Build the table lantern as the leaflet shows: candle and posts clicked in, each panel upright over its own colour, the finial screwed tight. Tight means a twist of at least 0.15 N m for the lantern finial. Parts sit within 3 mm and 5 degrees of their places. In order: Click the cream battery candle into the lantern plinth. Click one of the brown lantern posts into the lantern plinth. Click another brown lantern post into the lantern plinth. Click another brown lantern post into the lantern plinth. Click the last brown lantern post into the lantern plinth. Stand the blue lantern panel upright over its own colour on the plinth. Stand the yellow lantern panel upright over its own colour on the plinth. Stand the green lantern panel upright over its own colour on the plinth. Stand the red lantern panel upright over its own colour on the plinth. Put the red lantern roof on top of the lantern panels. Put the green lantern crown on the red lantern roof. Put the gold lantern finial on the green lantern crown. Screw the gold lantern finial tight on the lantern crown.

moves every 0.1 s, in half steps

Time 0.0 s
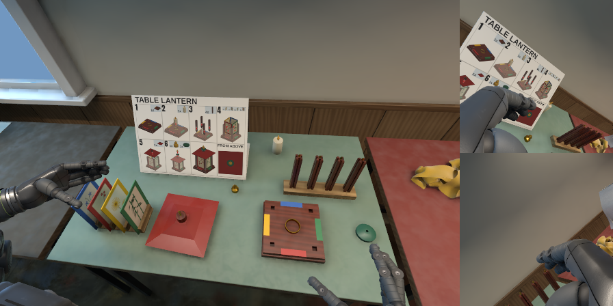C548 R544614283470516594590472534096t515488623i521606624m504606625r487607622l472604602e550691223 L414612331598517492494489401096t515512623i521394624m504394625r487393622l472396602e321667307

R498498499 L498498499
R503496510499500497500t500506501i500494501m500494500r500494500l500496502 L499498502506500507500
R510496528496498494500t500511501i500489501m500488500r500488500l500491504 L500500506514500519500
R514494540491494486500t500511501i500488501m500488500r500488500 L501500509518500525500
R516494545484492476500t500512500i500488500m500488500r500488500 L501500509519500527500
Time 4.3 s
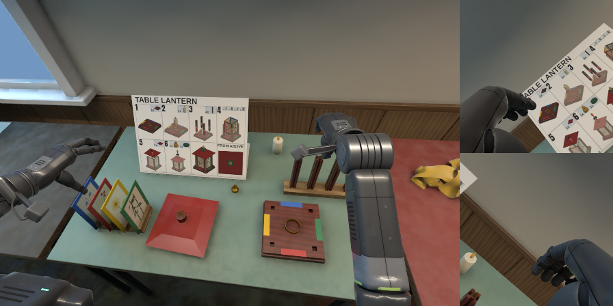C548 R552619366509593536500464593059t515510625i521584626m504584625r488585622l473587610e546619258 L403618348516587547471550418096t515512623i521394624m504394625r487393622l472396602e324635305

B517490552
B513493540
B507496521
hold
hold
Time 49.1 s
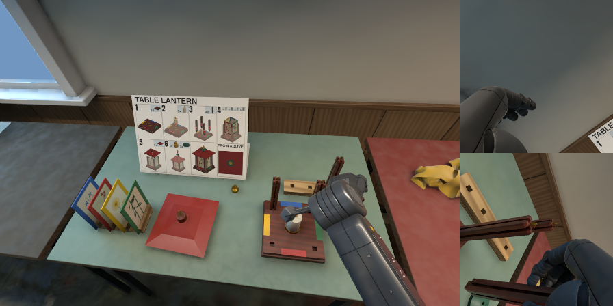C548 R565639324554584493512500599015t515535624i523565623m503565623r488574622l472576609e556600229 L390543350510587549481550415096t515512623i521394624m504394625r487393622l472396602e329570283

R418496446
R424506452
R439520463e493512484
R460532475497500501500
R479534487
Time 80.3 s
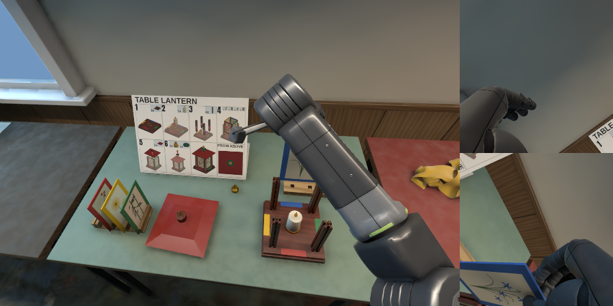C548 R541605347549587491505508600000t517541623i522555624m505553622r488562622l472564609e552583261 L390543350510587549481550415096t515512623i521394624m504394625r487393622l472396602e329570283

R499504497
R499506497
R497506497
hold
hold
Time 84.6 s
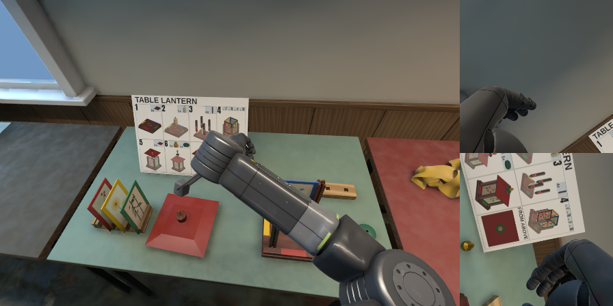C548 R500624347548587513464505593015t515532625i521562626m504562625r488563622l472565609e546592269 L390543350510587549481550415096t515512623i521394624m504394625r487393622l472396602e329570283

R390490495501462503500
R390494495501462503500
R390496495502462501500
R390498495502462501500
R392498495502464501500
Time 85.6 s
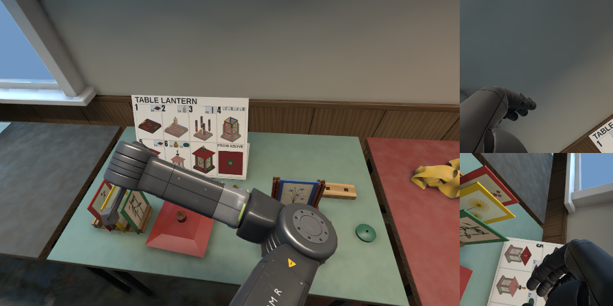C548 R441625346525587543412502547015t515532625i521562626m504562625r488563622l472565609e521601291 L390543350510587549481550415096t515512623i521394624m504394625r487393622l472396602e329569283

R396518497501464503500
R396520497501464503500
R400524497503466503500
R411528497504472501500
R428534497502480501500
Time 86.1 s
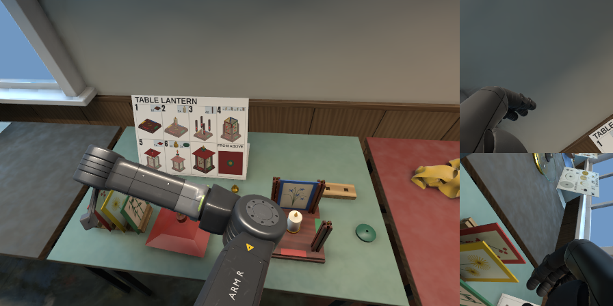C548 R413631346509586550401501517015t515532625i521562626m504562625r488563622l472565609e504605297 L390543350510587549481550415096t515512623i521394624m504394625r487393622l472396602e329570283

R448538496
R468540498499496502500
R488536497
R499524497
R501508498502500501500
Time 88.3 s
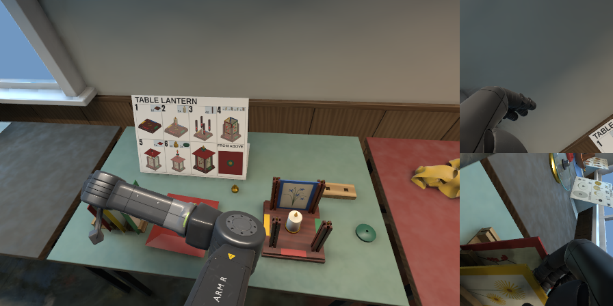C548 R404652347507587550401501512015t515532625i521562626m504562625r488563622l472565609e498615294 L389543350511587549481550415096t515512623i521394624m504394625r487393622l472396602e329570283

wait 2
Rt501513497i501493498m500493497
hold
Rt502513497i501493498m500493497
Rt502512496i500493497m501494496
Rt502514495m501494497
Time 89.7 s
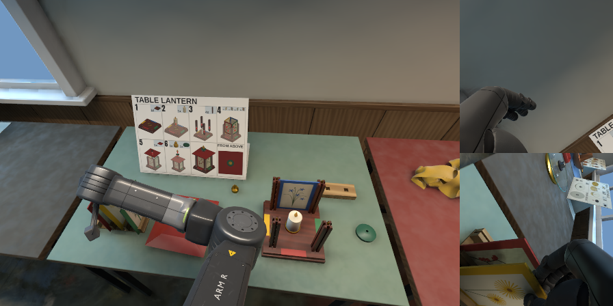C548 R404645347507587550401500512000t517543623i522556624m505556622r488563622l472565609e498613295 L390543350511587549481550415096t515512623i521394624m504394625r487393622l472396602e329570283

R500414496e502456522
R503398497
R505394498
R505388498
R506390496500498500500
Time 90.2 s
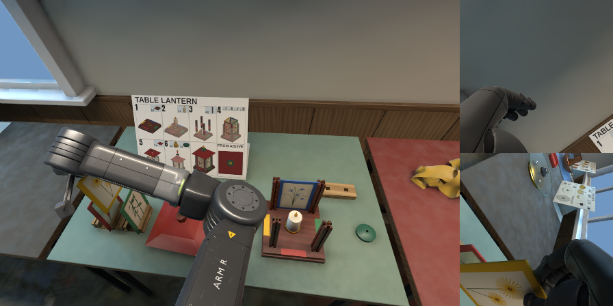C548 R405618346506586550401500512000t517543623i522557624m505556622r488563622l472565609e498600301 L390543350511587549481550415096t515512623i521394624m504394625r487393622l472396602e329570283

R515392495
R528396494499498497500
R551410492499498497500
R573424490
R593448488500498500500
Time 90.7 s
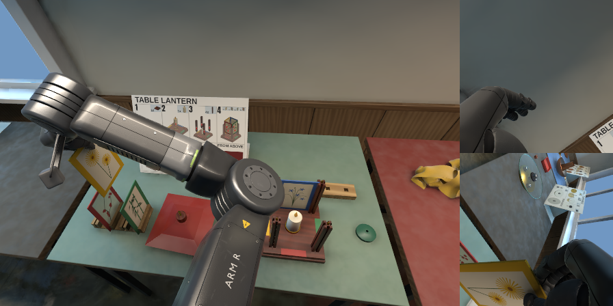C548 R418594345506586550401501510000t517543623i522557624m505556622r488563622l472565609e503587303 L389543350511587549481550415096t515512623i521394624m504394625r487393622l472396602e329570283

R605470486
R607488485498498499500
R609496486
R607498487499498497500e584498445
R608500487e583494438
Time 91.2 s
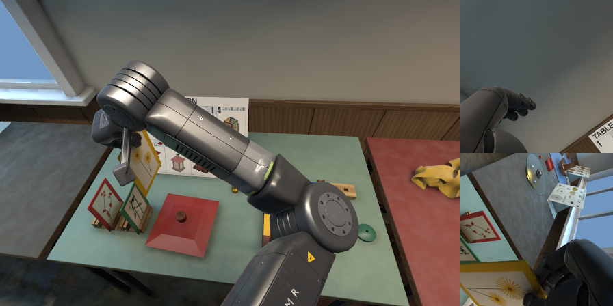C548 R447592342506587550400502508000t517543623i522557624m505555622r488563622l472565609e526586291 L390543350511587549481550415096t515512623i521394624m504394625r487393622l472396602e329570283

R608498487
R607498485498498499500
R607498485
R605498486499498497500
R604498488
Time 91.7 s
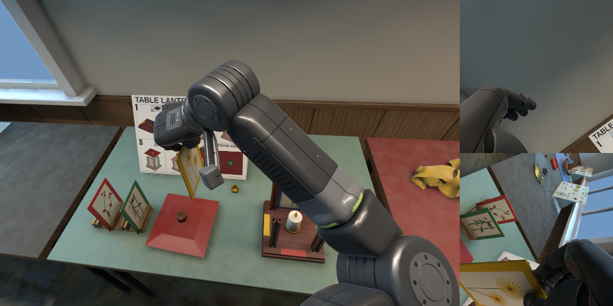C548 R477592339506587549400503506000t517543623i522557624m505555622r488563622l472565609e546585272 L390543350511587549481550415096t515512623i521394624m504394625r487393622l472396602e329570283

R607498487
R605498486498498499500
R605496486
R603498485501498498500
R603500485
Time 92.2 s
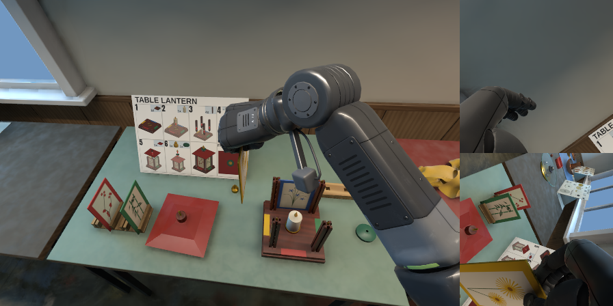C548 R506592336505587550400503505000t517543623i522557624m505555622r488563622l472565609e556578252 L390543350511587549481550415096t515512623i521394624m504394625r487393622l472396602e329570283

R596504487499498497500
R582510488
R562524490
R542534493
R519534497
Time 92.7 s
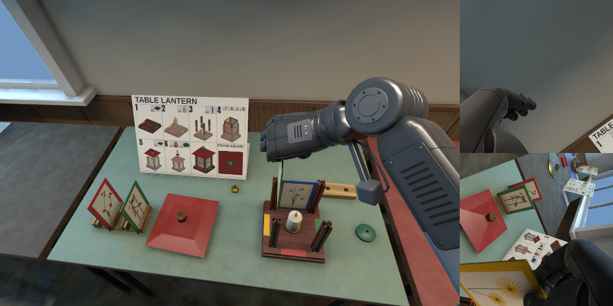C548 R524598334505587549400504504000t517543623i522557624m505555622r488563622l472565609e560571240 L390543350510587549481550415096t515512623i521394624m504394625r487393622l472396602e329570283

R503528497
R496516499
hold
hold
R499496497
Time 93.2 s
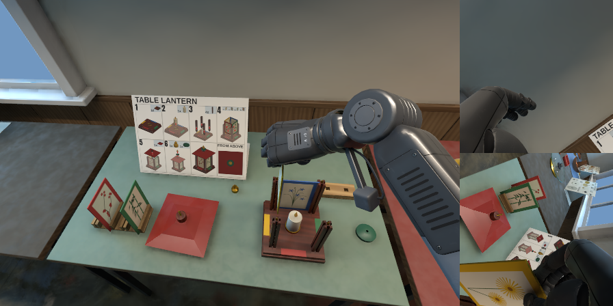C548 R524602334506587549400504504000t517543623i522557624m505555622r488563622l472565609e560570238 L390543350510587549481550415096t515512623i521394624m504394625r487393622l472396602e329570283

hold
R500498500497496503500
R500500500496494505500
R498504499497496503500
R498508499
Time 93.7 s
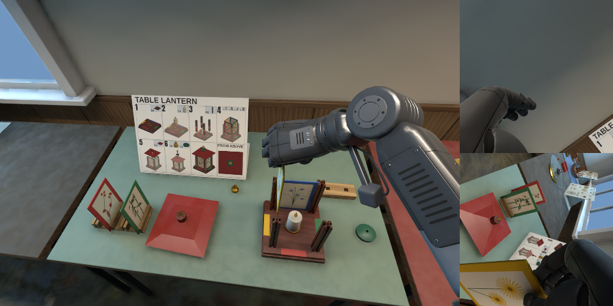C548 R524603334502588547400502501000t517543623i522557624m505555622r488563622l472565609e559571240 L390543350510587549481550415096t515512623i521394624m504394625r487393622l472396602e329570283

R498508499
R499506497
R497504497
R497504497
R499504497
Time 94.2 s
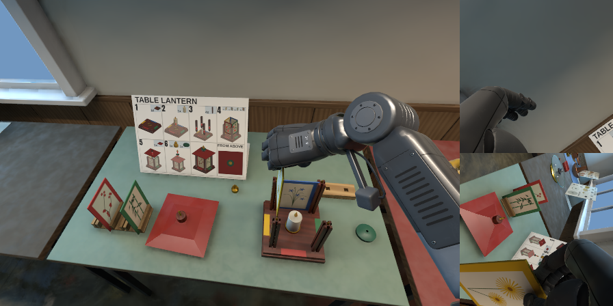C548 R524605334502588547400502501000t517543623i522557624m505555622r488563622l472565609e559571240 L390543350510587549481550415096t515512623i521394624m504394625r487393622l472396602e329570283

R499506497
R499506497
R497506497
R497504497
hold
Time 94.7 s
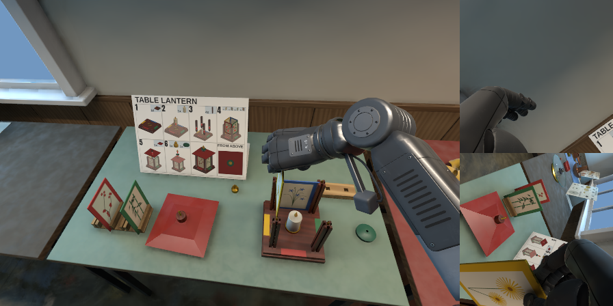C548 R524607334502588547400502501000t517543623i522557624m505555622r488563622l472565609e560571239 L390543350510587549481550415096t515512623i521394624m504394625r487393622l472396602e329570283

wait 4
R496496499
R494496498
hold
hold
hold
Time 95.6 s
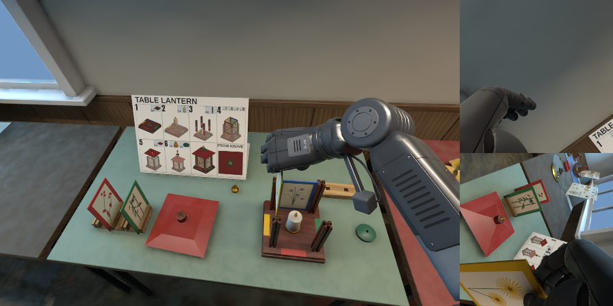C548 R524607334502588547400502501000t517543623i522557624m505555622r488563622l472565609e560571240 L390543350510587549481550415096t515512623i521394624m504394625r487393622l472396602e329570283

R499518497
R499542497
R498562499
R498574499
R499580497
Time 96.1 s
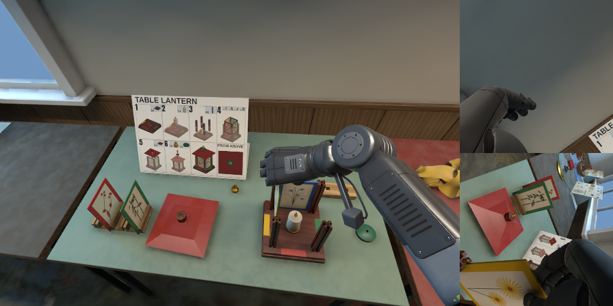C548 R524622334502588547400502501000t517543623i522557624m505555622r488563622l472565609e560571239 L390543350510587549481550415096t515512623i521394624m504394625r487393622l472396602e329570283

R499580497
R499574497
R498566499
R498554499
R499542497
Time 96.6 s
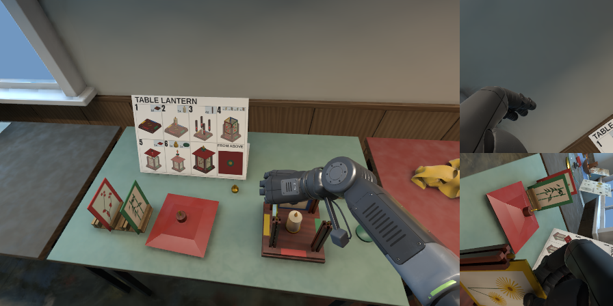C548 R524641334502588547400502501000t517543623i522557624m505555622r488563622l472565609e559575242 L390543350510587549481550415096t515512623i521394624m504394625r487393622l472396602e329570283

R497530497
R497520497
R498508499
hold
R499496497
hold
Rt501509496i499495498m500497498
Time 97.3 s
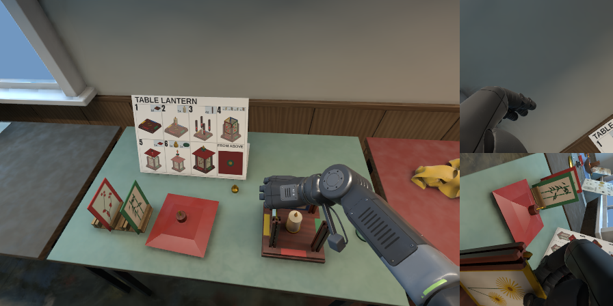C548 R524645334502588547400502501000t517543623i522557624m505555622r488563622l472565609e559577242 L390543350510587549481550415096t515512623i521394624m504394625r487393622l472396602e329570283

Rt500503499i500498500m500499500
Rt500499500i500501500m500501500r500501500l500501500
Rt500499500i500501500m500501500r500502500l500502500
R498494499t500498500i500502500m500502500r500503500l500503500
R496476499t500498500i500502500m500503500r500503500l500503500
R494454498t500498500r500501500l500501500
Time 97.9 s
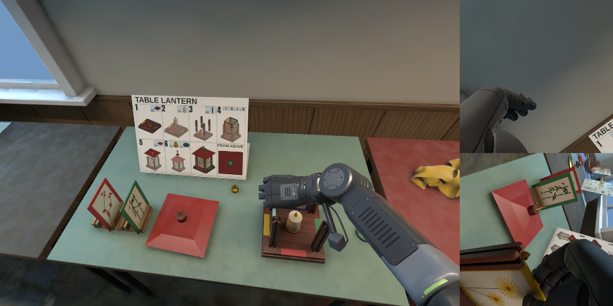C548 R524643334502588547400502501003t517540623i522559625m504558622r488566622l472567609e559576242 L390543350510587549481550415096t515512623i521394624m504394625r487393622l472396602e329570283

R477440499m500501500r500498500l500498500
R452438502t499495500m500500501r500497500l500497500
R420454507502502501500t498494501i499501501m500501502
R397476508t498494501i499502501m500502502
R386492510501504503500t499496501m500503502
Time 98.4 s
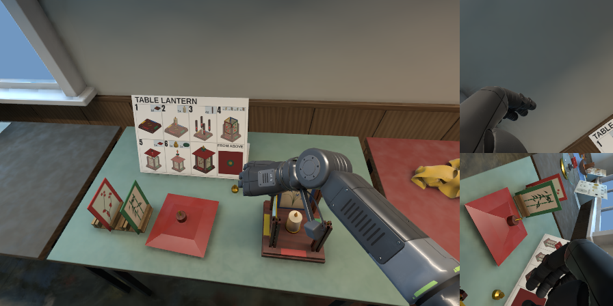C548 R509631336503588547400502502011t516534624i521561625m504560624r488563622l472565609e559577244 L390543350510587549481550415096t515512623i521394624m504394625r487393622l472396602e329570283

R385494512e485538548
R387498508500504500500
R387498508502504501500t500499500
R387500508502504501500
R387498508502504501500
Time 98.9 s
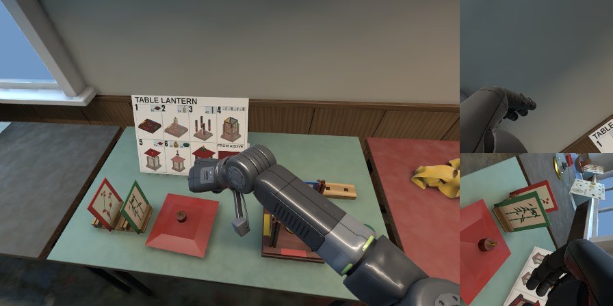C548 R478631339504588548400501506015t515532624i521562626m504562625r488563622l472565609e552589260 L390543350510587549481550415096t515512623i521394624m504394625r487393622l472396602e329570283

R387498508502504501500
R389498509502504501500
R387498508
R385500508502504501500
R389500509
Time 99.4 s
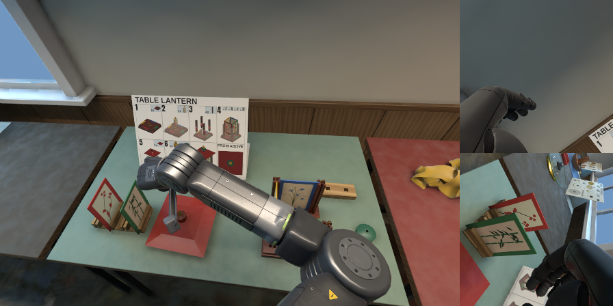C548 R448632342505587548400501509015t515532624i521562626m504562625r488563622l472565609e535601279 L390543350510587549481550415096t515512623i521394624m504394625r487393622l472396602e329570283

R391500508502504501500
R396504508
R407512506502502501500
R425520504
R447528503
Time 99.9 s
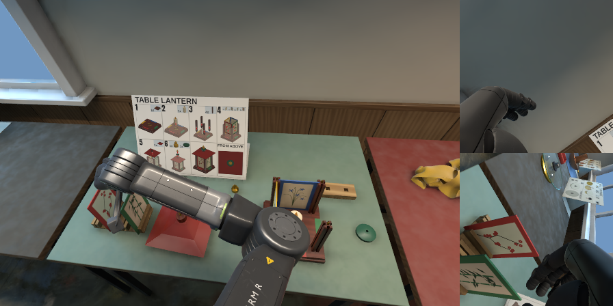C548 R422635344506587549401500512015t515532624i521562626m504562625r488563622l472565609e513608292 L389543350510587549481550415096t515512623i521394624m504394625r487393622l472396602e329570283

R472534500
R492530499502500501500
R501518498e501504496
hold
hold
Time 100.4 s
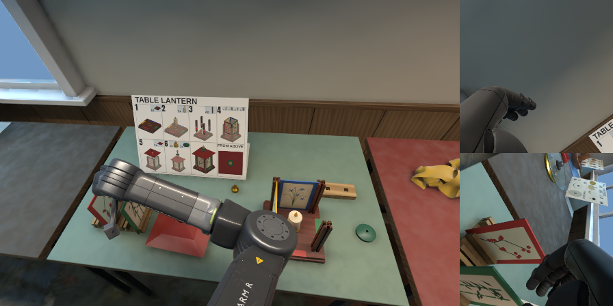C548 R418641345506587549401500512015t515532624i521562626m504562625r488563622l472565609e510611292 L390543350511587549481550415096t515512623i521394624m504394625r487393622l472396602e329569283

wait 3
R501498498
R503498497
hold
R501498498
hold
hold
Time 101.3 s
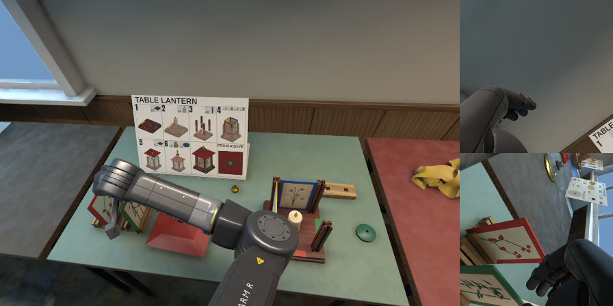C548 R418641345506587549401500512015t515532624i521562626m504562625r488563622l472565609e511611292 L390543350511587549481550415096t515512623i521394624m504394625r487393622l472396602e329570283

R501516498
R501532498500502500500
R501538498
R499536497
R499530497
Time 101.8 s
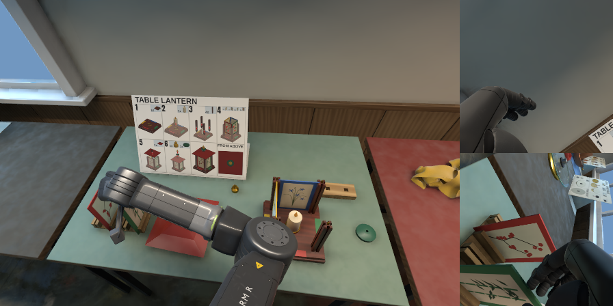C548 R419649345506587549401500513015t515532624i521562626m504562625r488563622l472565609e511614290 L390543350511587549481550415096t515512623i521394624m504394625r487393622l472396602e329570283

R501520498498500499500
R500508500
hold
hold
hold
Rt501510498i500493498m500493497
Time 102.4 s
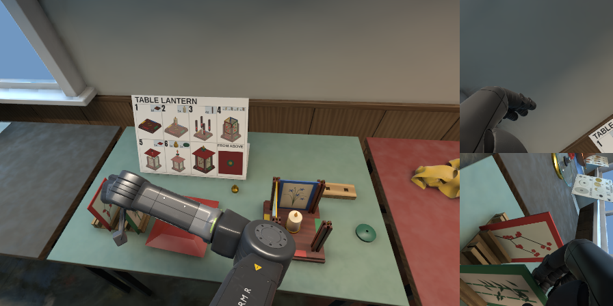C548 R418652345507587548401501513015t515532624i521562625m504562625r488563622l472565609e510615289 L390543350511587549481550415096t515512623i521394624m504394625r487393622l472396602e329570283

Rt501511498i501493498
Rt501511498i501493498m500493497
Rt501510497i500493497m500494496
Rt501512496m500494496
Rt501513495m500494496
Rm500494496
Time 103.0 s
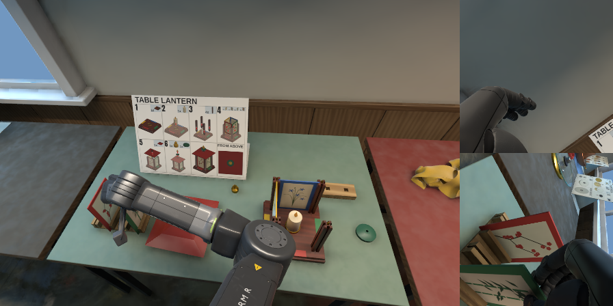C548 R418652345507587548401501513000t516542623i522555623m504555621r488563622l472565609e510615289 L390543350511587549481550415096t515512623i521394624m504394625r487393622l472396602e329570283

hold
Ri499494498
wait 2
R499476497
R501452498
R505430498
R513418494
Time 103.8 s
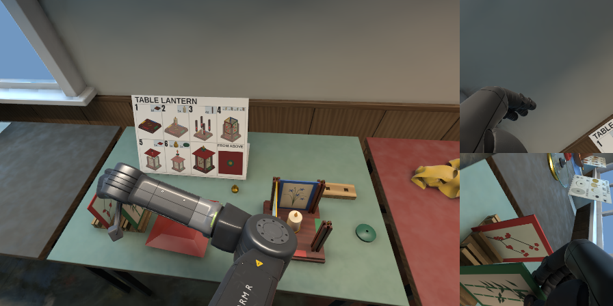C548 R419643345507587549401501513000t516542623i521555624m504554621r488563622l472565609e511612291 L390543350511587549481550415096t515512623i521394624m504394625r487393622l472396602e329570283

R533412492
R553410491
R565412489
R569416489
R571418490499498497500
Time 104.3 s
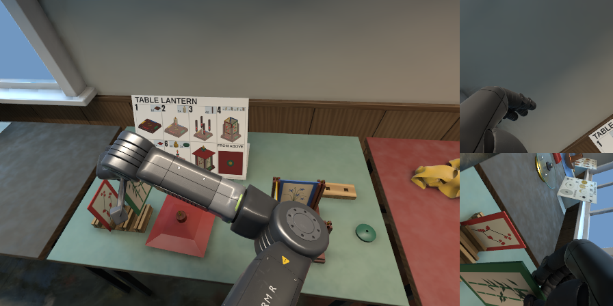C548 R433620343506587549401500513000t516542623i521556624m504554620r488563622l472565609e522600291 L390543350511587549481550415096t515512623i521394624m504394625r487393622l472396602e329570283

R573420490
R573422490
R575426489500498500500
R582432488
R589440488499498497500
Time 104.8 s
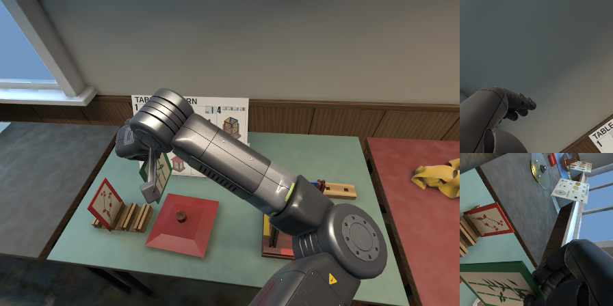C548 R454600341506587549401501511000t516542623i521556624m504554620r488563622l472565609e536589283 L390543350511587549481550415096t515512623i521394624m504394625r487393622l472396602e329570283

R593454488e550466451
R598464487498498499500
R603474485
R605486486499498497500
R605492486499498497500
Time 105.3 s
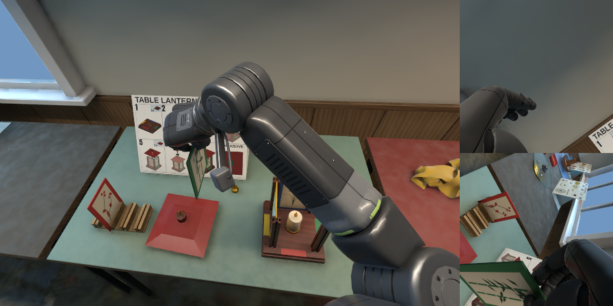C548 R481592338506587549400502508000t516542623i521556624m504554620r488563622l472565609e550582266 L390543350511587549481550415096t515512623i521394624m504394625r487393622l472396602e329570283

R603496485
R605498486498498499500
R605498486
R605496486501498498500
R605496486
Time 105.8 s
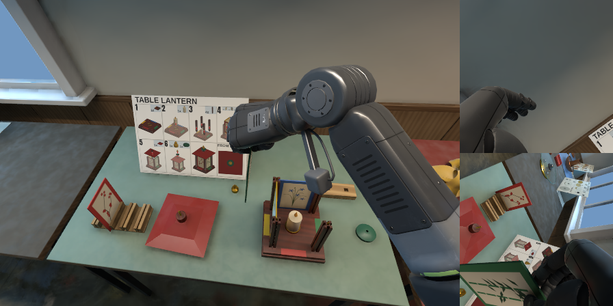C548 R510592335506587548400503507000t516542623i521556624m504554620r488563622l472565609e558575247 L390543350510587549481550415096t515512623i521394624m504394625r487393622l472396602e329570283

R605496486499498497500
R603498485
R602500487
R602500487499498497500
R594504486
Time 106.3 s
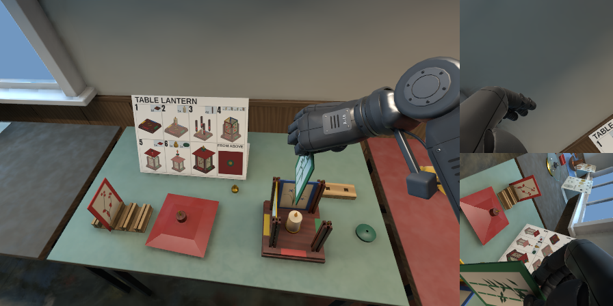C548 R539592332505587548400504505000t516542623i521556624m504554620r488563622l472565609e560570238 L390543350510587549481550415096t515512623i521394624m504394625r487393622l472396602e329570283

R581512487
R560524490
R539532494
R519532497
R503528497
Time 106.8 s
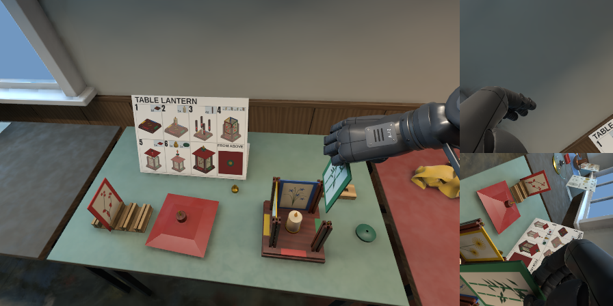C548 R554599330506588548400504504000t516542623i521556624m504554620r488563622l472565609e560569236 L390543350510587549481550415096t515512623i521394624m504394625r487393622l472396602e329570283

R499514497
hold
R496498499
R496498499
hold
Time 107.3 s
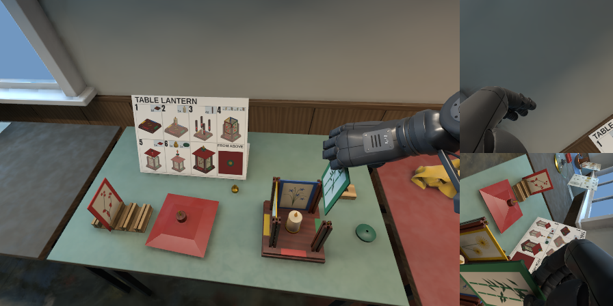C548 R554601330506588548400504505000t516542623i521556624m504554620r488563622l472565609e560568236 L390543350510587549481550415096t515512623i521394624m504394625r487393622l472396602e329570283

hold
R496496499
R494496498
hold
hold
hold
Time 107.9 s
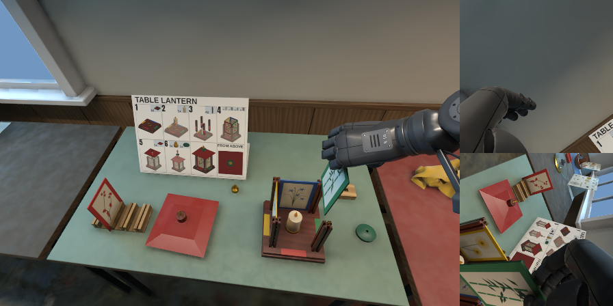C548 R553601330506588548400504505000t516542623i521556624m504554620r488563622l472565609e560568236 L390543350510587549481550415096t515512623i521394624m504394625r487393622l472396602e329570283

R498498499494498498500
R497500503487496495500
R496502505485496494500
R497504501
R499506497499498497500
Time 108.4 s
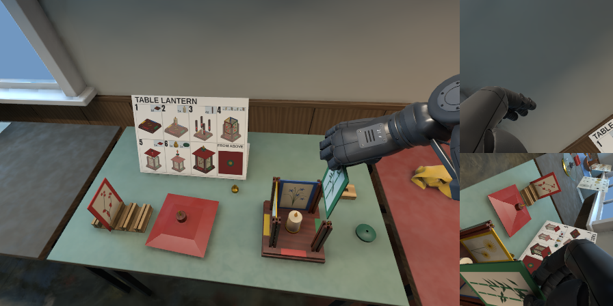C548 R553603331508591541400508502000t516542623i521556624m504553620r488563622l472565609e559572242 L390543350510587549481550415096t515512623i521394624m504394625r487393622l472396602e329570283

R497508497
R497506497500500500500
R499504497
R499504497
R496506499
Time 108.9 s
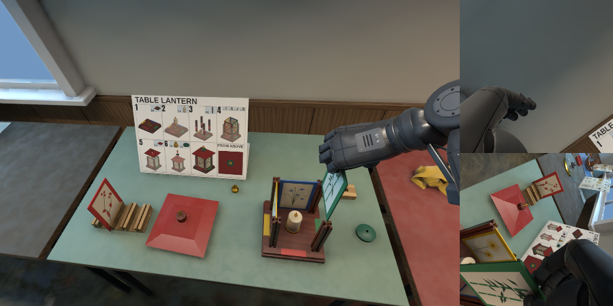C548 R553605331508591541400508501000t516542623i521556624m504553620r488563622l472565609e559572241 L390543350510587549481550415096t515512623i521394624m504394625r487393622l472396602e329570283

R496506499
R499506497
R499506497
hold
hold
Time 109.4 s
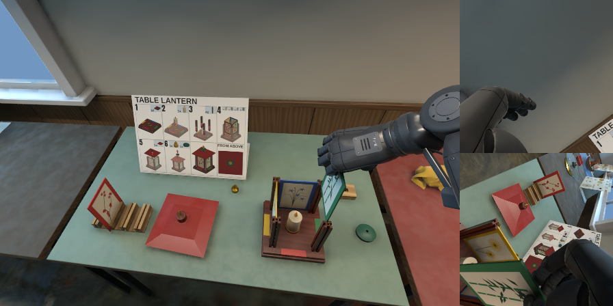C548 R553607331508591541400508501000t516542623i521556624m504553620r488563622l472565609e559572241 L390543350510587549481550415096t515512623i521394624m504394625r487393622l472396602e329570283

hold
R499518497
R499544497
R499564497
R498574499
